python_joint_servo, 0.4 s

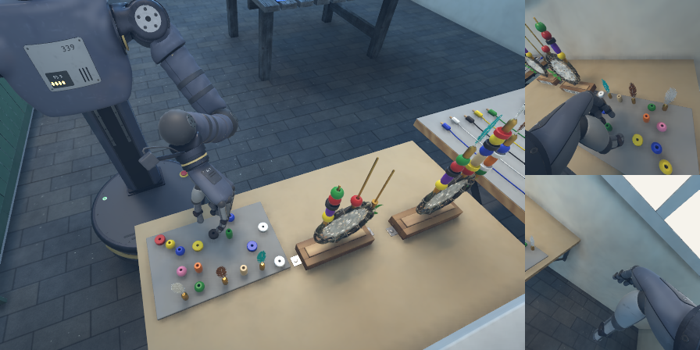R joints 99 51 -67 108 -107 95 -127, 540 -220 1035, 0 0 -100, 100 0 0, 96, tips 15 -12 123, 21 106 124, 4 106 125, -13 107 122, -28 104 102. L joints 33 23 -23 113 10 -102 71, 581 205 815, 21 -27 -94, -77 -63 1, 21, tips 15 -22 125, 15 -72 126, 6 -43 74, -10 -40 66, -21 -39 60. Torso joints 549. Base. Camera 907 179 1362, -57 27 -77, 41 91 2
right.servo_j([1.723, 0.891, -1.177, 1.889, -1.859, 1.663, -2.218])
right.gripper.move(0.096)
right.move_thumb(0.015, -0.012, 0.123)
right.move_index(0.021, 0.106, 0.124)
right.move_middle(0.004, 0.106, 0.125)
right.move_ring(-0.013, 0.107, 0.122)
right.move_little(-0.028, 0.104, 0.102)
left.servo_j([0.580, 0.407, -0.401, 1.981, 0.174, -1.775, 1.233])
left.gripper.move(0.021)
left.move_thumb(0.015, -0.022, 0.125)
left.move_index(0.015, -0.072, 0.126)
left.move_middle(0.006, -0.043, 0.074)
left.move_ring(-0.010, -0.040, 0.066)
left.move_little(-0.021, -0.039, 0.060)
torso.move(0.549)
base.move(0.000, 0.000, 0.000)

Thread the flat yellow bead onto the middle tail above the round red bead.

right.servo_j([1.722, 0.892, -1.177, 1.891, -1.860, 1.661, -2.217])
left.servo_j([0.536, 0.379, -0.476, 1.973, 0.126, -1.713, 1.271])
